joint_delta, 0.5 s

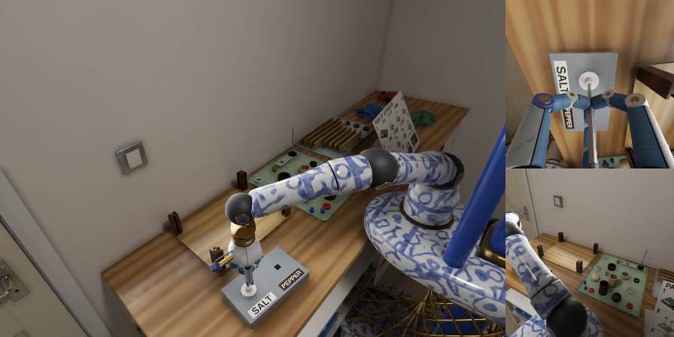R joints -77 62 -35 50 30 74 87, 345 557 109, 3 0 -100, 81 -58 3, 1, tips 0 -8 131, 8 5 131, -7 4 131. Torso joints 573. Base. Camera -47 884 812, 59 -57 -56, -72 -69 -6

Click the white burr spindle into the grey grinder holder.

R504516505494502491501510t500517485i478487478m522487478 B500500500
